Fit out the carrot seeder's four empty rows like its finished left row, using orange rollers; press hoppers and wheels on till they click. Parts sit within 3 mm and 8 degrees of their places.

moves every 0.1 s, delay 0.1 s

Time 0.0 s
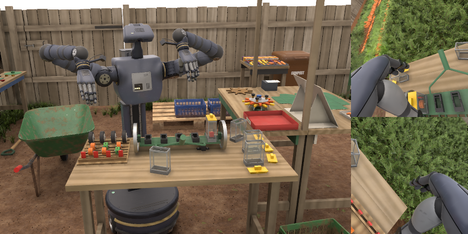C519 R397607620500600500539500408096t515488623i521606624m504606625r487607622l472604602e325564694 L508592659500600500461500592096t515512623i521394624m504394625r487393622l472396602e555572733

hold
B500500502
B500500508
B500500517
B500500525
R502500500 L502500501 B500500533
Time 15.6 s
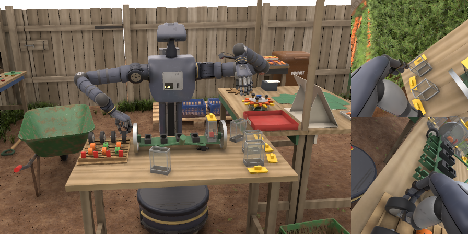C519 R422674681500600500600500506016t515531624i524562626m506563625r490541557l478542551e353611739 L579612665500600500494500600096t515512623i521394624m504394625r487393622l472396602e627596745

Re502521504
Rr500501499e504531506
Re506535507
Re508536506
Re510536505
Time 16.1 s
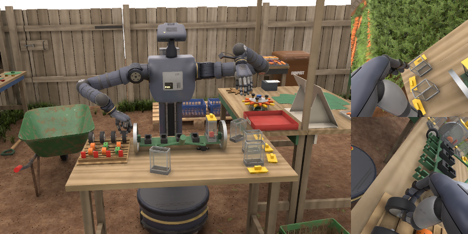C519 R422674681501600500600499506016t515531624i524562626m506563625r490542556l478542551e354623742 L579612665500600500494500600096t515512623i521394624m504394625r487393622l472396602e627596745

R500497500e509529503
R500490500e504511500
R502479500
R505465500
R510457501
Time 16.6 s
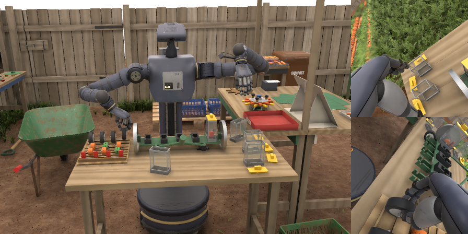C519 R423665681500600500600500506016t515531624i524562626m506563625r490543556l478542551e357632741 L579612665501600500494500600096t515512623i521394624m504394625r487393622l472396602e627596745

R516456501
R520459501
R524465500e507503471
R528471500e516519463
R536479500e519517459
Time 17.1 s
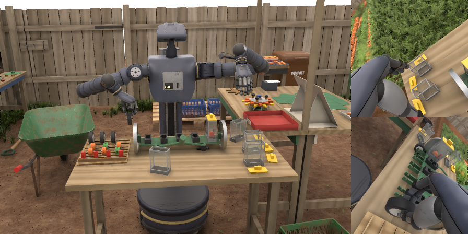C519 R434645682500600501600500506016t515531624i524562626m506563625r490543556l478542551e359629726 L579612665501600500494500600096t515512623i521394624m504394625r487393622l472396602e627596745

R544488500
R550497500
R553505501
R553510501
R552511501
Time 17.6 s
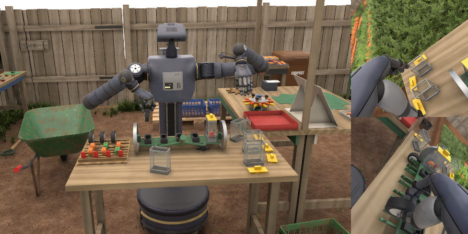C519 R458644682500600501600500506016t515531624i524562626m506563625r490543556l478542551e372637706 L580612665501600500494500600096t515512623i521394624m504394625r487393622l472396602e627596745

R552511501
R553512501
R553512501
R552512501
R552512501499500499500
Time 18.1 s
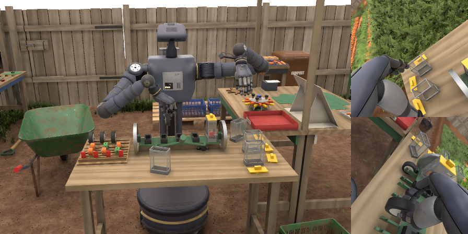C519 R487650682499600501600500506016t515531624i524562626m506563625r490543556l478542551e396645689 L580612665501600500494500600096t515512623i521394624m504394625r487393622l472396602e627596745

R552513500
R551513500
R548515500
R539516500
R526516500
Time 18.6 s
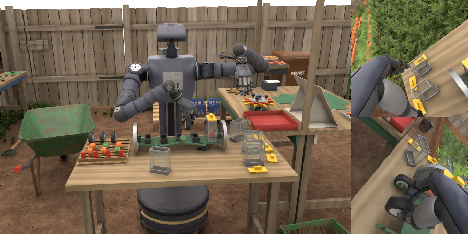C519 R516659682499600500600501507016t515531624i524562626m506563625r490543556l478542551e423649681 L580612665500600500494500600096t515512623i521394624m504394625r487393622l472396602e627596745

R513512500
R504506499
R500502499
hold
hold
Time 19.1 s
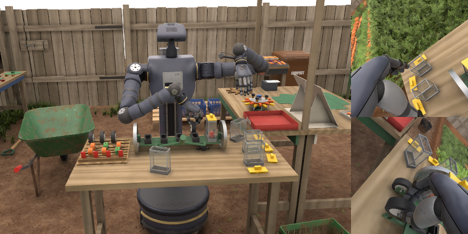C519 R520662682500600500600500506016t515531624i524562626m506563625r490543556l478542551e426651682 L579612665500600500494500600096t515512623i521394624m504394625r487393622l472396602e627596745

R500499500500502499500
R500499501500505498500
R500501501500505498500
R499502500500503499500i498485495m499491497r500501500
R499503500
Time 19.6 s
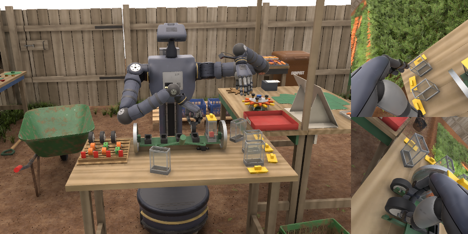C519 R520662683503600500600497501016t515531624i524562626m506563625r490543556l478542551e425652683 L579612665500600500494500600096t515512623i521394624m504394625r487393622l472396602e627596745

R500504500
R500504500
R500504500
R500504501
R500504501
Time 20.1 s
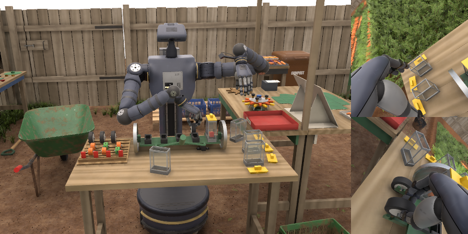C519 R520665682502600500600498500016t515531624i524561626m506563625r490543556l478542551e424653684 L580612665500600500494500600096t515512623i521394624m504394625r487393622l472396602e627596745

R500504500
R500504500
hold
R500501500
hold
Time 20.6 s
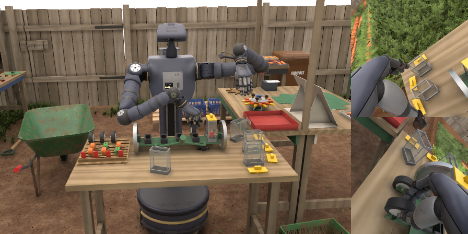C519 R520667683502600500600498500016t515531624i524561626m506563625r490543556l478542551e424654685 L580612665500600500494500600096t515512623i521394624m504394625r487393622l472396602e627596745

hold
hold
R499506500
R499513500
R500517500
R500517500
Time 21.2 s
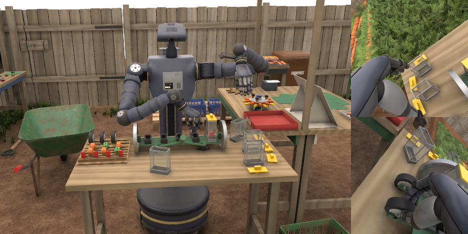C519 R520672682502600500600498500016t515531624i524561626m506563625r490543556l478542551e423656686 L579612665500600500494500600096t515512623i521394624m504394625r487393622l472396602e627596745

R500515500
R500512500
R500510501
R500513500
R500514500i498488496m500490496
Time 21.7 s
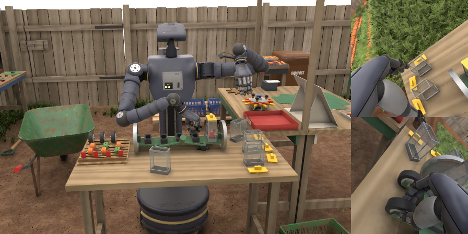C519 R520675683504600499600496500016t514530624i524560626m506562625r490543556l478542551e422658688 L579612665501600500494500600096t515512623i521394624m504394625r487393622l472396602e627596745

R499515499
hold
R499511500
R499506500
R499502500
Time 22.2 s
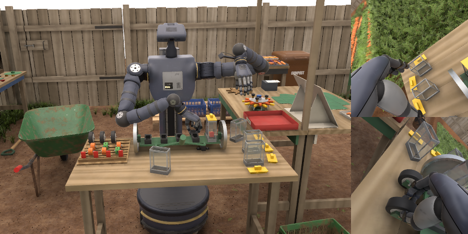C519 R520676683503600499600497500016t514530624i525560626m506562625r490543556l478542551e421658688 L579612665500600500494500600096t515512623i521394624m504394625r487393622l472396602e627596745

R499498500
R499496500
R499496500
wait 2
Rt501512497i498493498m500494498
R499498500t499500500i500499500m500499500
